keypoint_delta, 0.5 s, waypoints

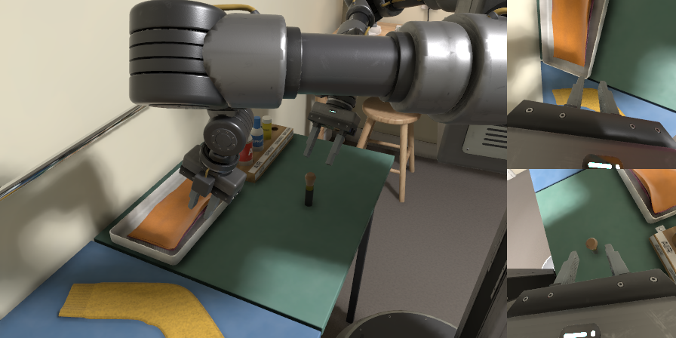R 148 560 873, -39 75 -53, -80 0 59, 50. L -110 542 664, -32 94 16, 84 35 -41, 26. Base. Camera 685, -1 56 83, 100 1 0

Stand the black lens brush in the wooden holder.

R479576474 L500500500 B500500500
